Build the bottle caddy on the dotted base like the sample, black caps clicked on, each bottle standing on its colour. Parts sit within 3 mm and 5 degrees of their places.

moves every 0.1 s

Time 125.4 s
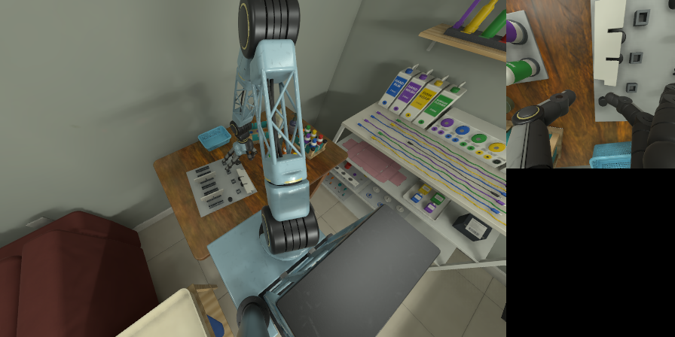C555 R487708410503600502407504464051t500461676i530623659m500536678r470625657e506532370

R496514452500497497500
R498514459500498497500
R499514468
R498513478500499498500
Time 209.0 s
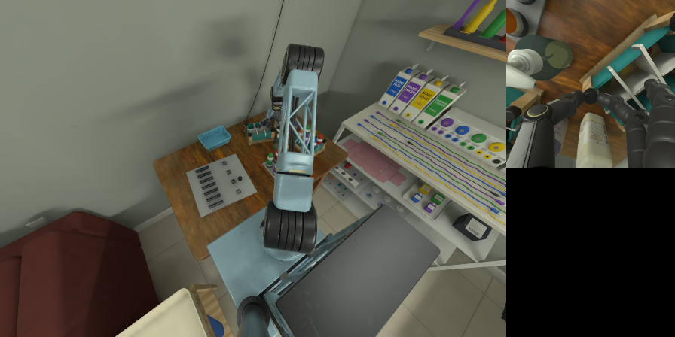C555 R536709485499600501414498551019t500478674i530598675m500520676r470598675e539565397

R499509499i500497501
R499510499
R500510500499500499500m500451470
R500510500
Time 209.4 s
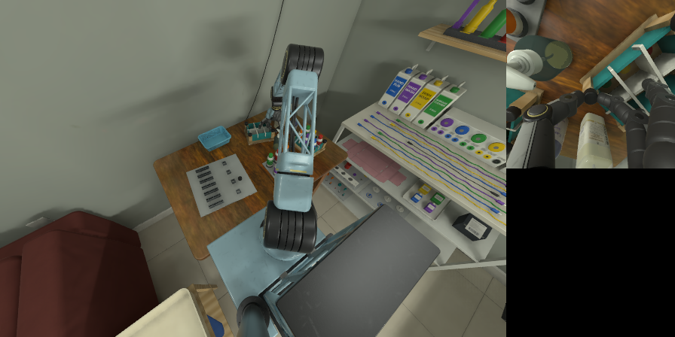C555 R536710486499600501414499551019t500478674i530595676m500520676r470595676e539565398

hold
hold
hold
R500504500t500530486i500499501m500456476r500499500
R500500499t500521491i500499500m500468485
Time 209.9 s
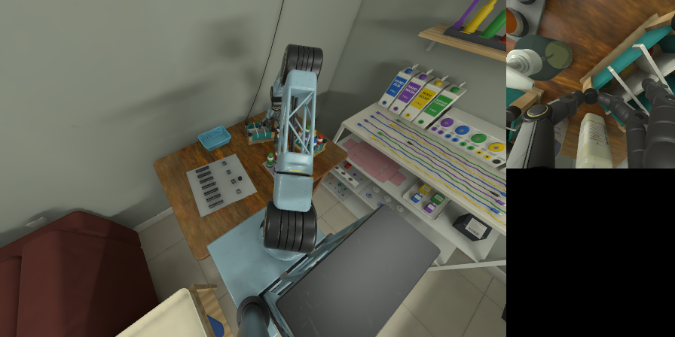C555 R536710485500600501414499551019t500478674i530595676m500521676r470595676e538565398

R500500500t500507497m500488496
Rt500500499i500501500m500499500r500501500
Rt500499500m500499500
Rm500500499
Rm500500499
Rt500498500m500502500
hold
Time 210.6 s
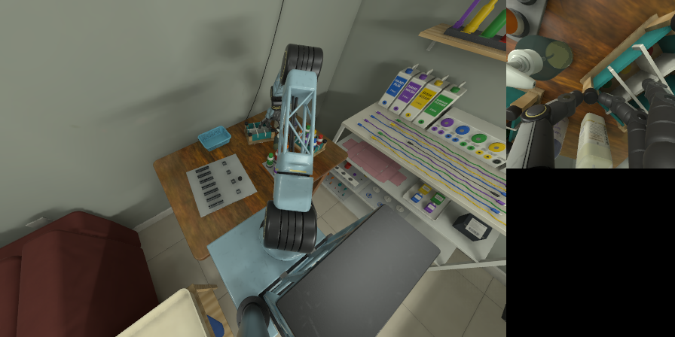C555 R536710485500600501414499551025t500475675i530596676m500523676r470595676e538565397

R500498500
R500490500
R499478499t500498500i500512493m500502500r500512494
R496463497t500496501i500517490m500504501r500517491
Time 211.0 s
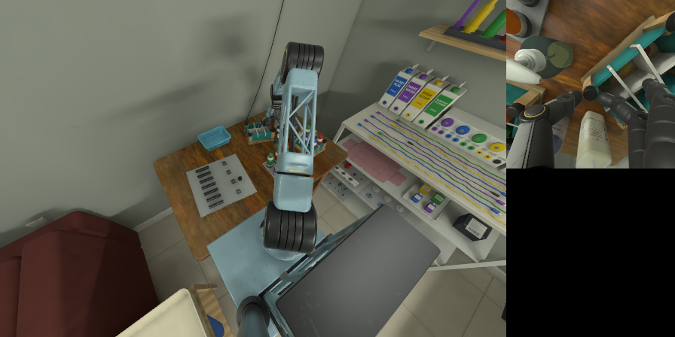C555 R536706485500600501414499551028t500473675i530598675m500525677r470598675e538562396

R492453495500502500500i500518489r500517490
R484449489500504500500t500497501i500517488m500503501r500515489
R476452481500506500500i500513491r500512490
R468462472499508500500i500508493r500510492
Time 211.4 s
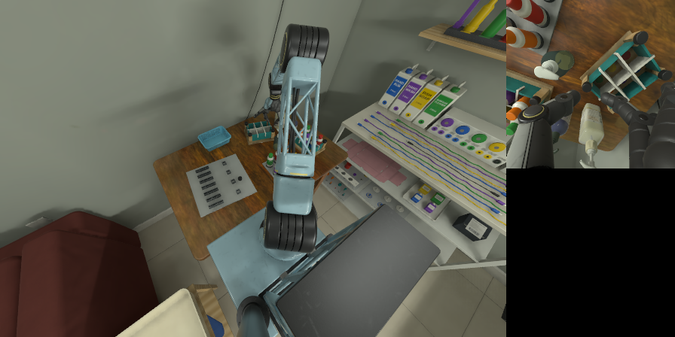C555 R530687481500600501417499555035t500470676i530621661m500528678r470618662e534548387

R462473466499510500500t500499500i500504497
R459487461499512500500i500502498
R459496457499512500500i500505496
R461504454499512500500
